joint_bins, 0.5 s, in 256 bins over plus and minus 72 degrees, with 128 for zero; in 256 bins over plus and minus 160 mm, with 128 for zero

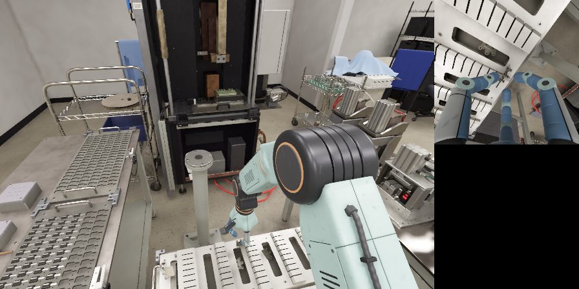R joints -2 36 102 -1 35 3, 492 17 860, 1 0 -100, 100 0 1, 30, tips 0 -23 147, 20 12 146, -20 11 147. Torso joints 279. Base. Camera 60 193 1550, 82 -16 -54, -19 -98 0

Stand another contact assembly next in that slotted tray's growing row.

128 133 131 126 117 131 54 128 128 128 128 128 128 128 128 128 128 128 128 128
